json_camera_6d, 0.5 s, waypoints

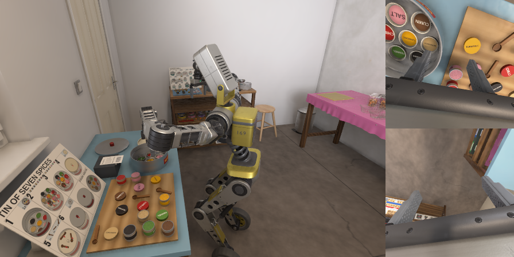R 43 -251 1508, 3 90 43, -81 28 -52, 110. L -209 113 1060, 4 90 44, 19 42 -89, 66. Base. Camera 1508, -4 -90 -43
{"right": {"position": [0.043, -0.251, 1.508], "rotation": [0.592, 0.332, -0.734, -0.805, 0.278, -0.523], "gripper": 0.110}, "left": {"position": [-0.209, 0.113, 1.060], "rotation": [0.980, -0.119, 0.159, 0.195, 0.421, -0.886], "gripper": 0.066}, "base": [0.000, 0.000, 0.000]}

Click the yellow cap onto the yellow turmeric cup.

{"right": {"position": [0.042, -0.251, 1.508], "rotation": [0.587, 0.335, -0.737, -0.809, 0.281, -0.516], "gripper": 0.110}, "left": {"position": [-0.194, 0.216, 1.031], "rotation": [0.929, -0.191, 0.317, 0.368, 0.390, -0.844], "gripper": 0.066}, "base": [0.000, 0.000, 0.000]}
